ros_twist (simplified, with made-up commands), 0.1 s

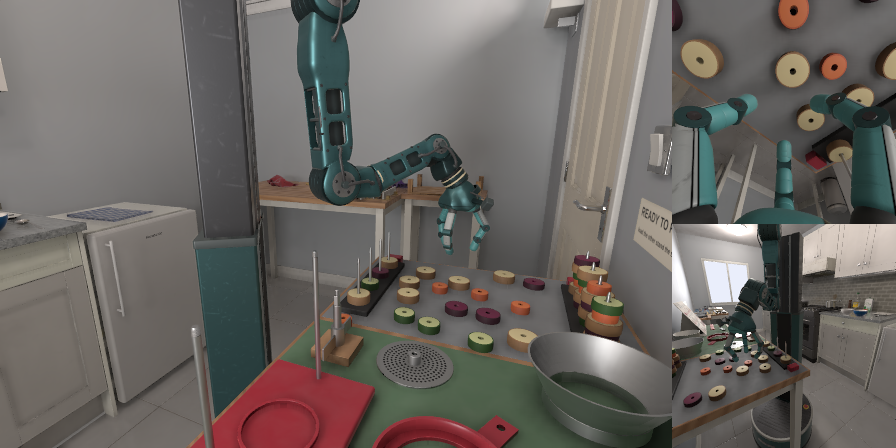R 406 60 956, 0 0 -100, -95 30 1, 64, tips 0 -41 152, 34 20 152, -35 20 152. Base. Camera -14 -737 1231, 14 96 -25, 99 -15 -2

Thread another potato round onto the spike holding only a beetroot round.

twist: {linear: {x: 0.219, y: -0.045, z: -0.075}, angular: {x: -0.04, y: -0.01, z: 0.25}}
gripper: {position: 0.064}
thumb: {thumb_x: 0.000, thumb_y: 0.000, thumb_z: 0.000}
index: {index_x: 0.000, index_y: 0.000, index_z: 0.000}
middle: {middle_x: 0.000, middle_y: 0.000, middle_z: 0.000}
cmd_vel: {linear: {x: 0.000, y: 0.000}, angular: {z: 0.00}}
